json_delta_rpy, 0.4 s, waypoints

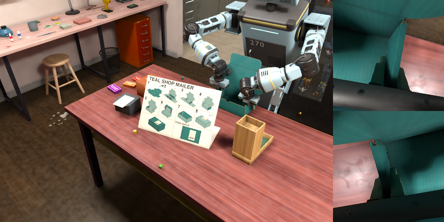R 421 -120 32, -14 1 -99, 2 100 0, 9. L 421 101 25, -44 7 -89, 5 100 5, 14. Base. Camera 1798 627 1006, -62 -54 -58, -64 77 -3

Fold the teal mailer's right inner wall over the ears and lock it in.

{"right": {"position": {"x": 0.6, "y": -0.4, "z": -0.4}, "rotation": {"roll": 0.3, "pitch": -0.4, "yaw": -0.1}, "grip": 0.00}, "left": {"position": {"x": -4.6, "y": 0.2, "z": 5.8}, "rotation": {"roll": -1.7, "pitch": 3.3, "yaw": 1.4}, "grip": 0.11}, "base": {"forward": -0.1, "left": 0.0, "turn_left": 0.0}}
